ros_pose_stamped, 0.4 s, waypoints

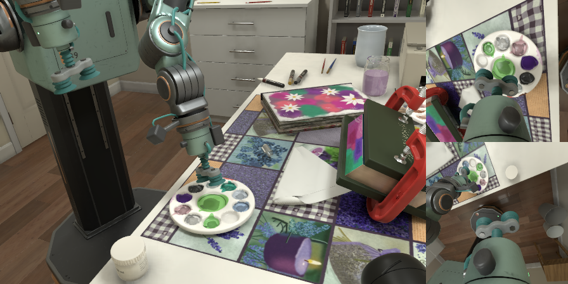R 550 -210 1038, 6 12 -99, 29 -95 -9, 40. L 633 -45 810, 35 -4 -94, -93 11 -35, 40. Camera 1076 -395 1206, -67 56 -48, 67 74 -8
right_pose: {position: {x: 0.5497, y: -0.2100, z: 1.0377}, orientation: {x: -0.987, y: -0.147, z: -0.040, w: 0.053}}
right_gripper: {position: 0.0400}
left_pose: {position: {x: 0.6329, y: -0.0446, z: 0.8098}, orientation: {x: -0.652, y: 0.736, z: -0.134, w: 0.120}}
left_gripper: {position: 0.0400}

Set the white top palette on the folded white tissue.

right_pose: {position: {x: 0.5491, y: -0.2100, z: 1.0380}, orientation: {x: -0.987, y: -0.147, z: -0.040, w: 0.053}}
left_pose: {position: {x: 0.6359, y: -0.0456, z: 0.8044}, orientation: {x: -0.653, y: 0.736, z: -0.135, w: 0.120}}
